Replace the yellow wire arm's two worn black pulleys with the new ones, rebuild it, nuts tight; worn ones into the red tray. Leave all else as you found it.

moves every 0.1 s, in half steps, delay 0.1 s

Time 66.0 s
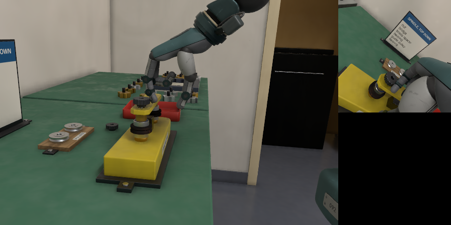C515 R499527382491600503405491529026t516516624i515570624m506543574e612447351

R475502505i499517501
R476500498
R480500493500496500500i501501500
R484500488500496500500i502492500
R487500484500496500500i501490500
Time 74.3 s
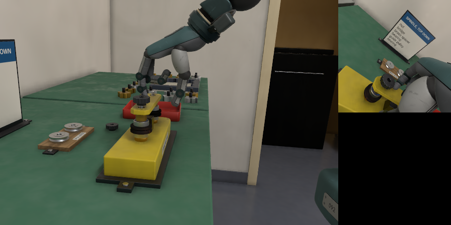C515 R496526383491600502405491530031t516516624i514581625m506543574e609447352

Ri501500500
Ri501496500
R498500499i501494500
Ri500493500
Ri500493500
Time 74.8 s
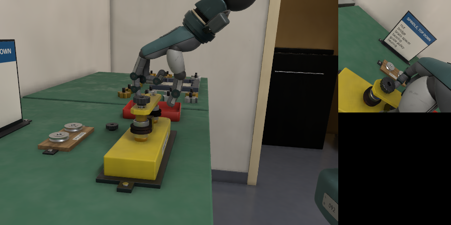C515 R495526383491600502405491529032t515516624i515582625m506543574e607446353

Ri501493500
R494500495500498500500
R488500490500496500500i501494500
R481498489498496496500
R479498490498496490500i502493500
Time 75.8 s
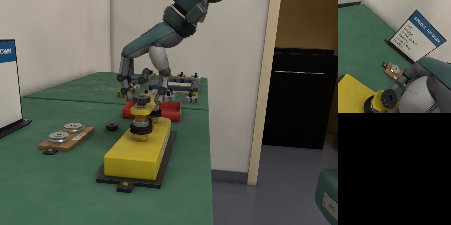C515 R488526381500600500403500526027t515516624i516572625m506543574e598446355

hold
Rt500505500i500496500
Ri500496500
Rt500505500i500496500
Rt500504500i500496500
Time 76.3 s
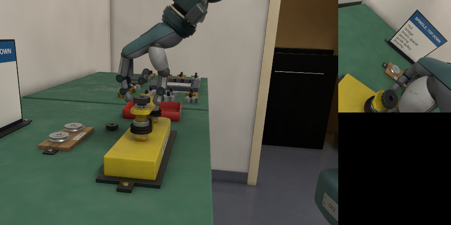C515 R488526381500600500403500526024t516519624i515573625m506543574e598446355

Rt500504500
Ri500496500
Rt500504500i500496500
Rt500504500i500501500
Rt500504500i500501500
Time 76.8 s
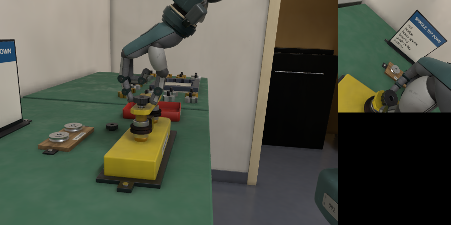C515 R488526381500600500403500526017t516525625i515570625m506543574e598446355

Ri500496499
Rt500507498i501488498m500500498
Rt501513496i502483496m500500497
R498496499t501514496i502484496m500500497
R498484499t501515496i502484496m500500497
R495474496m500500497
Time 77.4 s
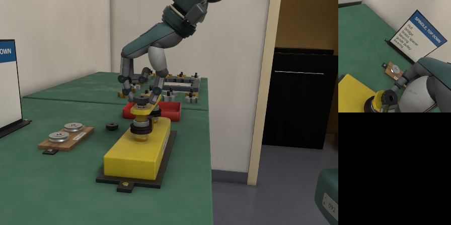C515 R488526381500600500403500526014t516527624i516568625m506543571e598446355

R485480490500496500500m500500497
R472496481500494500500m500500497
R459518470500490500500
R447534460500488500500i502485496m500500497
R440550454500486500500
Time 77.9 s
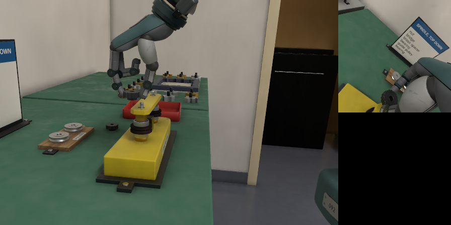C515 R483524377500600500402500521014t515526624i516567625m506543567e594446356

R435560450500486500500
R435564450500488500500m500501498
R437566451499488502500
R440566454499490502500
R446564456499492502500
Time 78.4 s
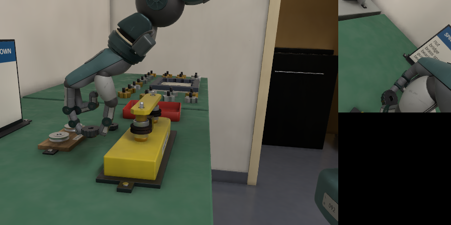C515 R466539365501600500400501510015t515526624i516567625m506544564e574449358

R458554466499494502500
R471544475500494503500
R485534487
R495526493
R500514497
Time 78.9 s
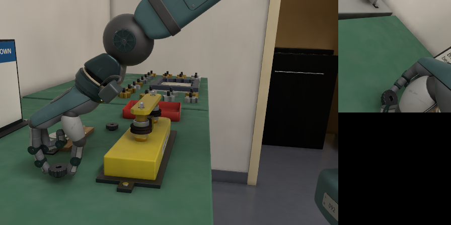C515 R456553357500600500400500504015t515526624i516567625m506544563e560454357

R501504498t503515496m500501499
hold
hold
Rt501512497i501489497
Rt500504499i500496499
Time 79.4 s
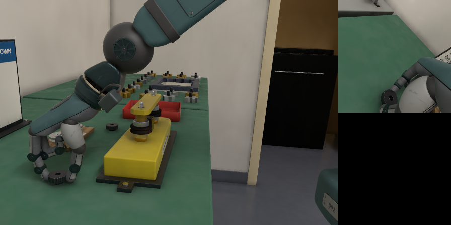C515 R456555357500600500400500504015t516526624i516567625m506545563e560455357

Rt499499500i500501500
Rt499497500i500503500
Rt500495500i501505500
Rt499491500i500509500m500499505
Ri500507500m500499506
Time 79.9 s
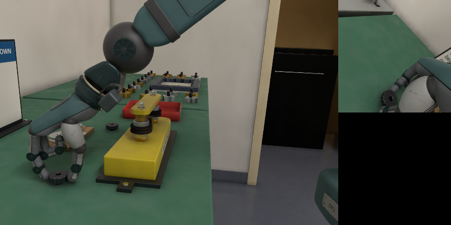C515 R456555357500600500400500504020t516523624i515571625m506545563e560455357

Rt500495500m500500506
Rm500500506
Rm500500505
Rm500499505
R500492500
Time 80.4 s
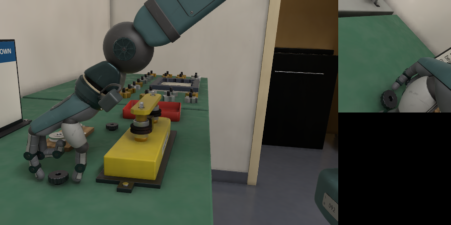C515 R456555357500600500400500504030t515516624i515577625m506544571e560455357

R500484500
R500478500
R500478500
hold
R500496500
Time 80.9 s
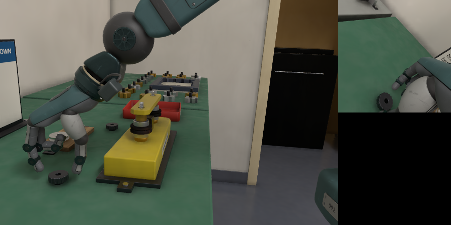C515 R456551357499600500400499504030t515516624i515578625m506543574e562454357

hold
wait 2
Rt500497501i500504501
Rt499489501i499513501
Rt500479501i500522500
Rt500476498i500523497
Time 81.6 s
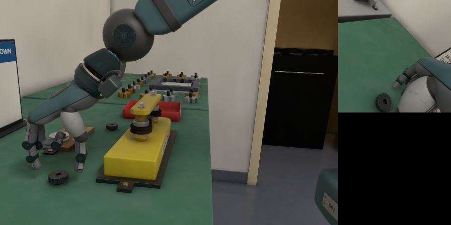C515 R456550357500600500400500504040t515510625i515586627m506543574e562454357

Rt500482497
hold
Rt500496499
hold
hold
hold
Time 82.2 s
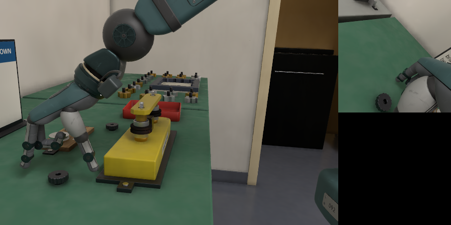C515 R456550357500600500400500504070t515488623i515601625m506543574e562454357

R503486505t500505501i500495500
R509470511501500498500t500512501i500489500
R512462513t500514501
R512462513503500500500t500512498
R513464516t500511493i500493489
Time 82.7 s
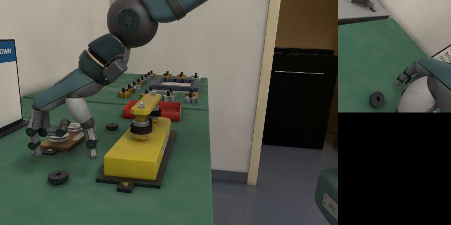C515 R458544359500600501400500504052t515500624i515590626m506543574e565452357

R516464519t500513484i500489482
R517466520503502500500t501511485i501490484
R517468520t499504491i500498492
R517468520503500500500t499501497i500501500
R517470523503500500500t500503499i500498500m500500499
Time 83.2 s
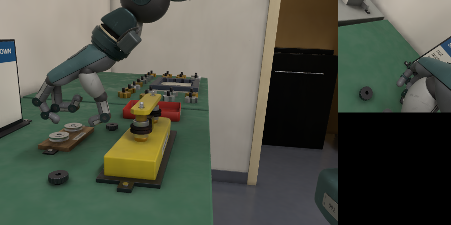C515 R462535364500600503400500505031t516515609i516579609m506543574e572450358

R520472525503502500500t500501500i500498499m500500499
R522474527503502500500t501504500i501495498m500500498
R522476527503502500500t500507499i501493497m500500497
R523478528504502498500t500500498i500501499m500500501
R523480528
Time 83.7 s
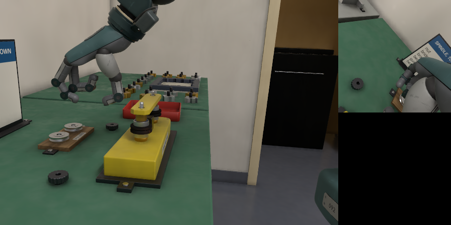C515 R468528370500600506400499506023t516520608i517573607m506544572e579448358

R525482529506502500500t500496499
R526486531
R526488531506502500500
R527490533
R527492533504502498500
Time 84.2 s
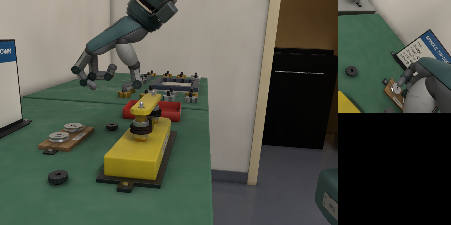C515 R475524378500600510400499507029t516517607i516577607m506544574e586447358

R528498532504504498500
R527500533
R527502533506502500500
R528506535506502500500
R528508532504504498500
